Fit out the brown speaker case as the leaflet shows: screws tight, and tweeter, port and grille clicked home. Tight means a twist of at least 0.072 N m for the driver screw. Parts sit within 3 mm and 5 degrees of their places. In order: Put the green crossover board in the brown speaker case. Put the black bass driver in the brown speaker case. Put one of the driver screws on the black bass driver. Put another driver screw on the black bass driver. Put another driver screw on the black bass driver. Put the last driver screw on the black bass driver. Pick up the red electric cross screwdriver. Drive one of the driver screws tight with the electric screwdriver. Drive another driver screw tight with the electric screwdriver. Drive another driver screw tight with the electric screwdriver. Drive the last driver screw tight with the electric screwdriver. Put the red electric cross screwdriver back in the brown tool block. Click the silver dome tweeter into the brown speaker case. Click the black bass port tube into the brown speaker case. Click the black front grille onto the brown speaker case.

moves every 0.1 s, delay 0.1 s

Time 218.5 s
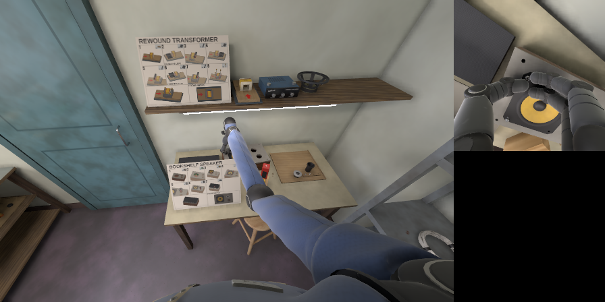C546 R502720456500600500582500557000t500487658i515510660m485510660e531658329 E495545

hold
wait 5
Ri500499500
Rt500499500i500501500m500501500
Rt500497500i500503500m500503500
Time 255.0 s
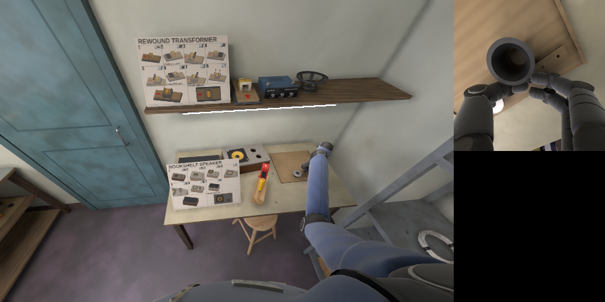C545 R645739418500600499583500444001t500487658i515512660m485510660e585674304 E495545

R497491497
R493483493
R484480484
R474481477
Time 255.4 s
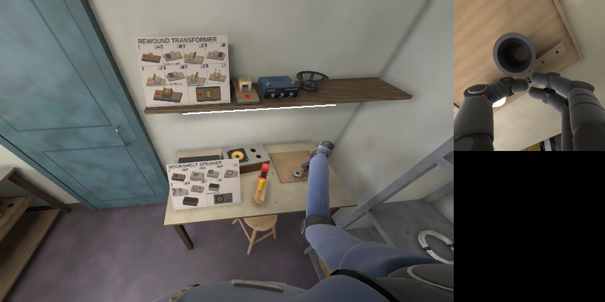C546 R643735416500600500582500443001t500487658i515512660m485510660e585675302 E495545

R464482474
R458482476500500501500e487514475
R454481484e487510483
R453480493e491505493
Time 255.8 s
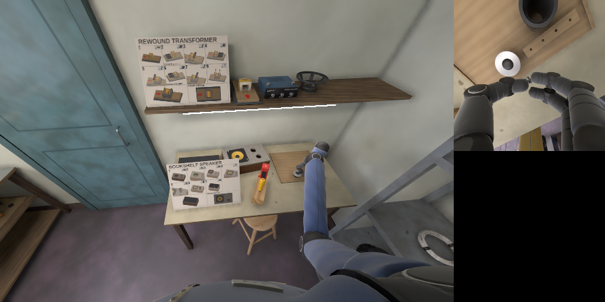C545 R628727407501600501582500443001t500487658i515512660m485510660e582682289 E495545

R453479505e493500505
R455479514
R456479521
R457480525
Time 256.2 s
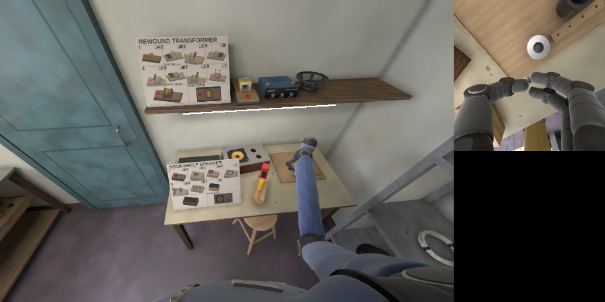C545 R608719410501600500582500443001t500487658i515512660m485510660e580683288 E495545

R456482528
R457484528500501501500
R457486528
R458488528
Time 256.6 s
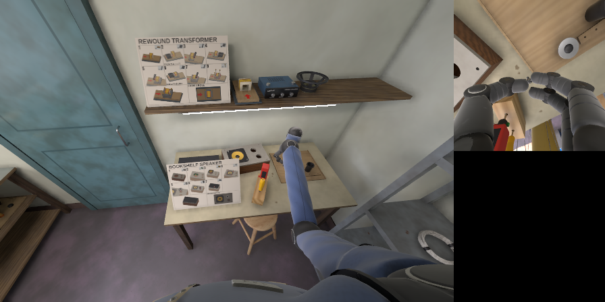C545 R590712423500600500582500443001t500487658i515512660m485510660e576679298 E495545

R457490528
R456491527
R455492527
R456493527
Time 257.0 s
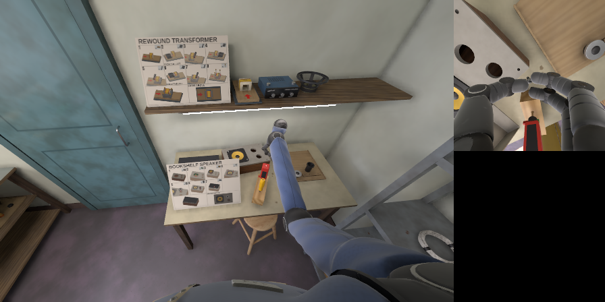C546 R571709436500600499582500443001t500487658i515512660m485510660e569673310 E495545

R455495526
R455496526
R455497525
R454499525
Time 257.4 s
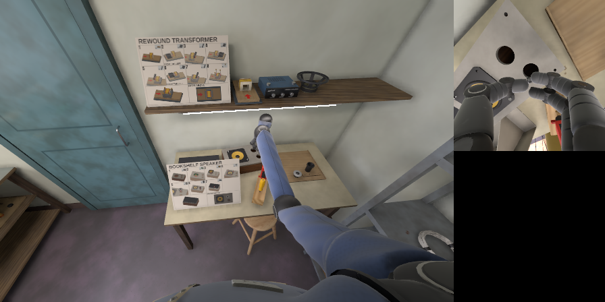C546 R552708448500600499582500443001t500487658i515512660m485510660e559667321 E495545

R455502525
R456504524
R462508520
R470512516
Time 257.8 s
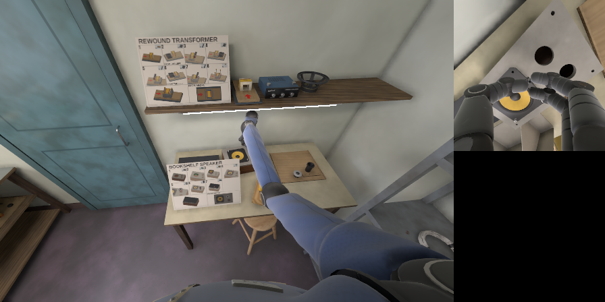C546 R533710459500600499582500443001t500487658i515511660m485510660e547658331 E495545

R483514508
R493512502
R499507499
hold
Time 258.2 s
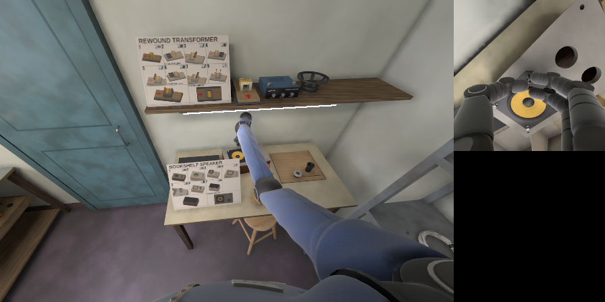C546 R527716462500600499582500443001t500487658i515511660m485510660e539653335 E495545

hold
hold
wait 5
R500499498
R502500498
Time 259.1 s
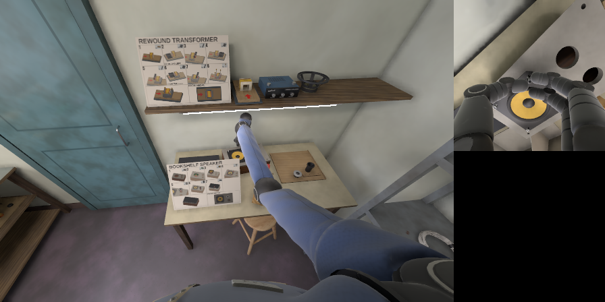C546 R527716462500600500582500443001t500487658i515511660m485510660e539654335 E495545

R502501498
R501501499
R499501499
R499500498
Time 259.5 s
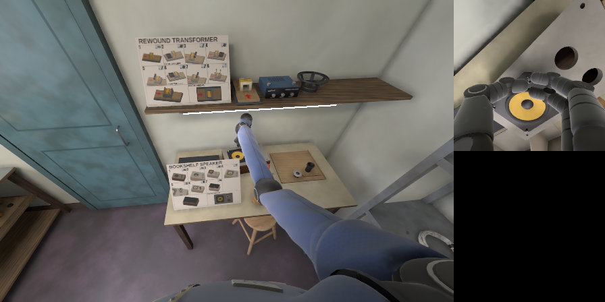C546 R528717462499600500582500443001t500487658i515511660m485510660e539654334 E495545

R499501497
R499501497
R498501498
R499501499
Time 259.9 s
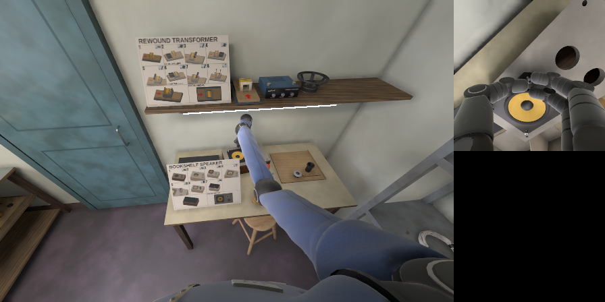C546 R527719462500600500582500443001t500487658i515511660m485510660e539654334 E495545

R499501500
R499500500
R499500500
R500501499
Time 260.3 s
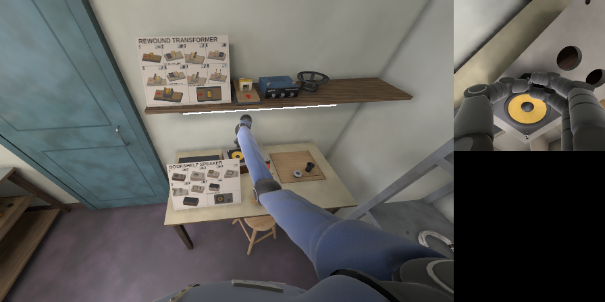C546 R527720462499600500582500443001t500487658i515511660m485510660e539654334 E495545

hold
hold
hold
hold
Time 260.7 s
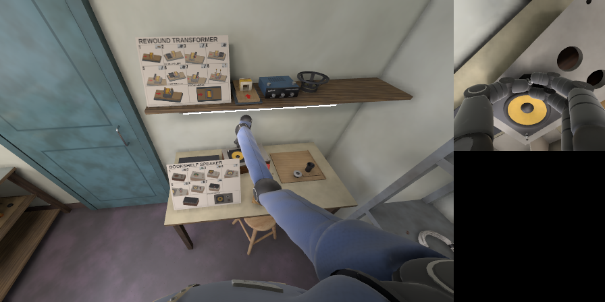C546 R527720462500600500582500443001t500487658i515511660m485510660e538654334 E495545

Ri500499500
Rt500498500i500502500m500502500
Rt500497500i500503500m500503500
Rt500495500i500505500m500505500
Rm500506500
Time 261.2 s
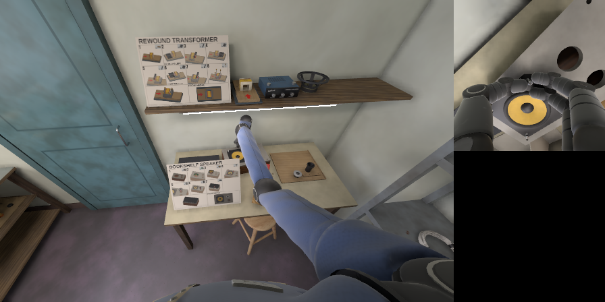C546 R527720462500600500582500443005t500485658i515513660m485512660e538654334 E495545

Rt500498500
hold
hold
hold
R499496499
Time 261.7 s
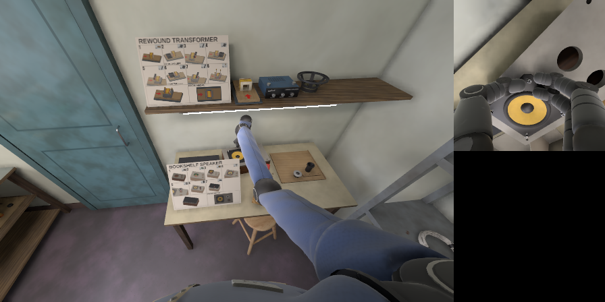C546 R527720462500600500582500443012t500482658i515517660m485517660e538654334 E495545

R499491499
R498489498
R496490498
R496493498500501499500
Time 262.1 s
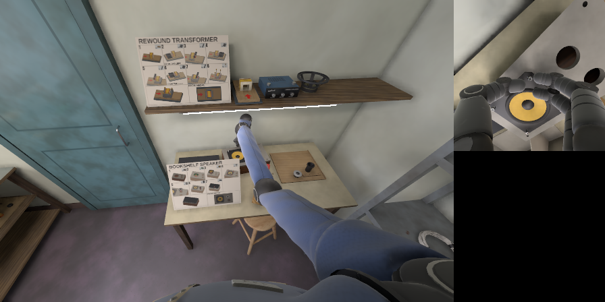C546 R527718462500600500582500443012t500482658i515517660m485517660e539654334 E495545

hold
R499498499500500500500
hold
hold
hold
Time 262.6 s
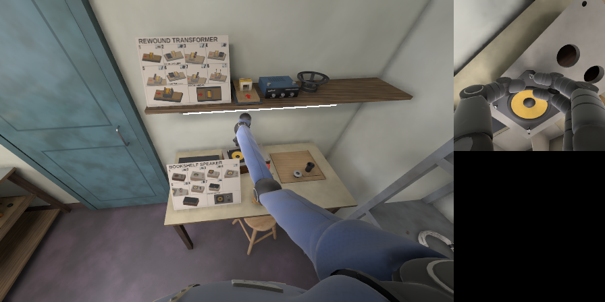C546 R526716462500600500582500442012t500482658i515517660m485517660e539654334 E495545

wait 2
R502500498
R504502498
R503503498
R501503498
hold
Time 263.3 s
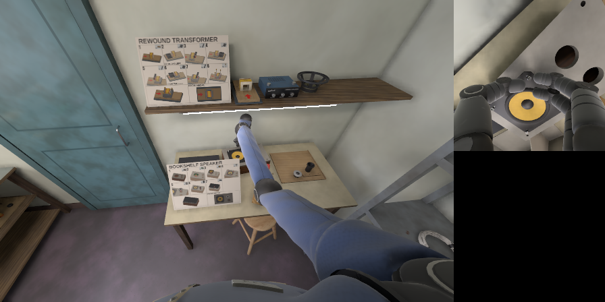C546 R527718462500600500582500442012t500482658i515517660m485517660e539654334 E495545

R499499499
hold
hold
Rt500505501i500495500m500496500
Rm500495500
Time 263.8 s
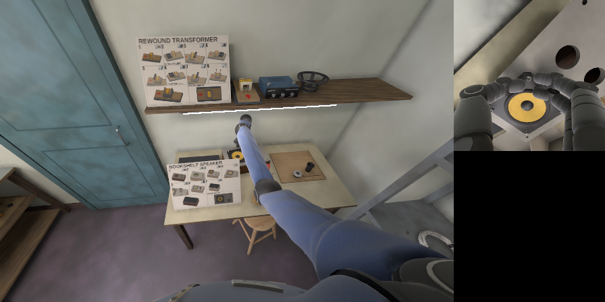C546 R527719462500600500582500442012t500482658i515517660m485517660e539654334 E495545

Rt500505500i500495500m500495500
Rt500504500i500495500m500495500
Rt500499500i500495500m500495500
Ri500495500m500495500
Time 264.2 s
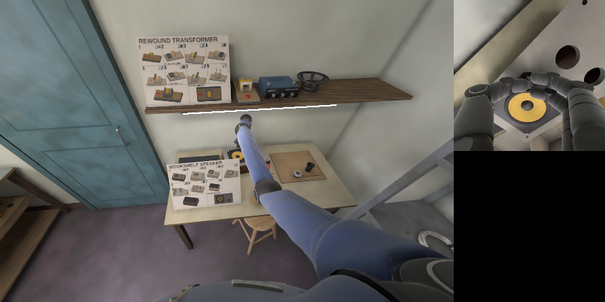C546 R527719462500600500582500442001t500487659i515510660m485511660e539654334 E495545

Rt500501498i500500499m500500499
R499498498500499500500t500503498i500499499m500500499
Rt500504499m500500499
R500498499
